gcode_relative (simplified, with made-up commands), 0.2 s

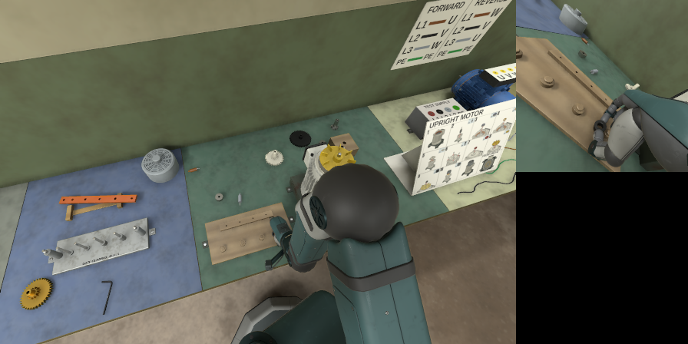R 163 410 791, 2 7 -100, 28 96 7, 8, tips 18 30 107, 18 62 108, 6 44 65. Base. Head 58 58. Camera -23 232 1609, 28 45 -85, 85 -53 0

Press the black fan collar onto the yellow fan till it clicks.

G91 G1 X-2.1 Y-2.5 Z-2.7 A-2.9 B0.8 C0.2 S0.0
M100 (middle) 0.0 0.0 -1.0
